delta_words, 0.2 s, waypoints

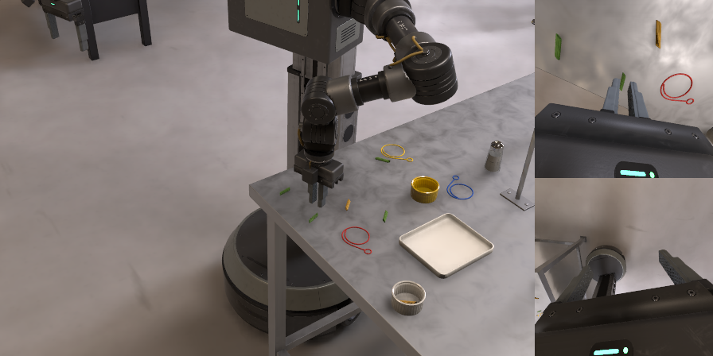R -530 784 1635, 0 100 0, -78 0 62, 110. L 111 1034 1266, 1 100 0, 77 0 -63, 15. Base. Camera 1087, -1 61 79, 100 1 0

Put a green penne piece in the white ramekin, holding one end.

R right 0 L down 25 cw 1 open 13 B500500500
